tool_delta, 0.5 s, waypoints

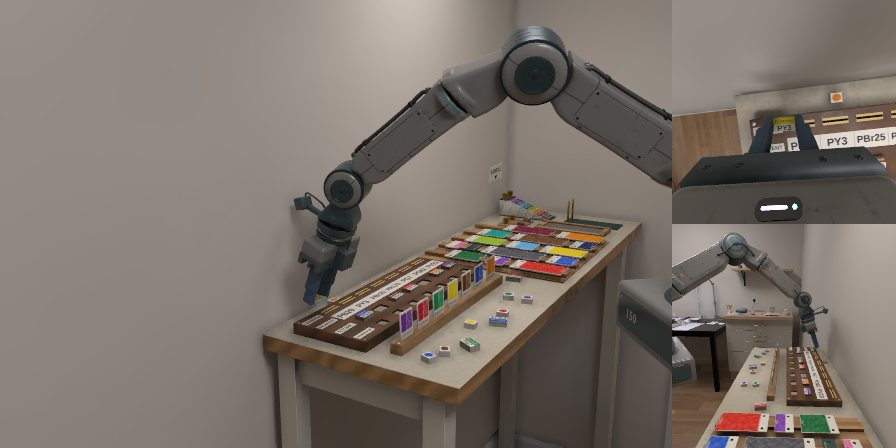R -46 453 1239, -27 94 20, 60 0 80, 31. Base. Camera 491, -1 25 97, 100 2 0

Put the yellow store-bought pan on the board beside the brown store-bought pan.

R425584472502499497496
